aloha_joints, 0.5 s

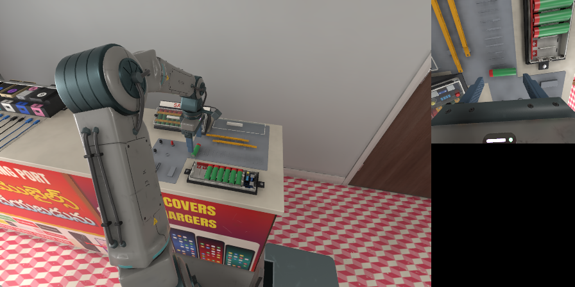R joints 54 28 -35 101 19 58 87, 147 -487 56, 1 1 -100, 6 100 1, 80. Torso joints 563. Base. Head -77 42. Camera -58 69 583, 16 -72 -68, -98 -22 0
[0.935, 0.481, -0.611, 1.763, 0.330, 1.010, 1.524, 0.73, 0.563, 0.000, 0.000, 0.000, -1.351, 0.742]

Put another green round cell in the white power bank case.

[0.937, 0.488, -0.608, 1.770, 0.338, 0.995, 1.523, 0.73, 0.563, 0.000, 0.000, 0.000, -1.350, 0.742]
